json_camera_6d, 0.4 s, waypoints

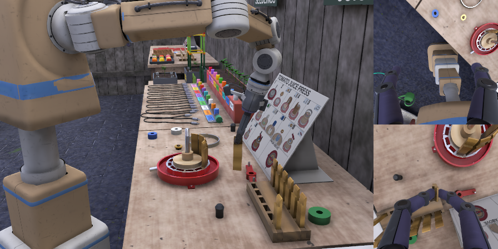R 149 39 1026, -27 88 38, 27 -31 91, 0, tips 0 -8 145, 0 9 146. L -261 -303 1306, 2 95 31, 76 19 -62, 126, tips 0 75 146, 0 -74 147. Base. Camera 533, -2 -95 -31
{"right": {"position": [0.149, 0.039, 1.026], "rotation": [-0.925, -0.348, 0.154, 0.269, -0.311, 0.911], "gripper": 0.000, "thumb": [0.000, -0.008, 0.145], "index": [0.000, 0.009, 0.146]}, "left": {"position": [-0.261, -0.303, 1.306], "rotation": [0.647, -0.250, 0.721, 0.763, 0.187, -0.619], "gripper": 0.126, "thumb": [0.000, 0.075, 0.146], "index": [0.000, -0.074, 0.147]}, "base": [0.000, 0.000, 0.000]}

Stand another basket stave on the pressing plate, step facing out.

{"right": {"position": [0.075, 0.022, 1.078], "rotation": [-0.924, -0.195, -0.330, -0.260, -0.314, 0.913], "gripper": 0.000, "thumb": [0.000, 0.011, 0.134], "index": [0.000, -0.020, 0.128]}, "left": {"position": [-0.261, -0.303, 1.306], "rotation": [0.646, -0.251, 0.721, 0.763, 0.185, -0.620], "gripper": 0.126, "thumb": [0.000, 0.075, 0.146], "index": [0.000, -0.074, 0.147]}, "base": [0.000, 0.000, 0.000]}
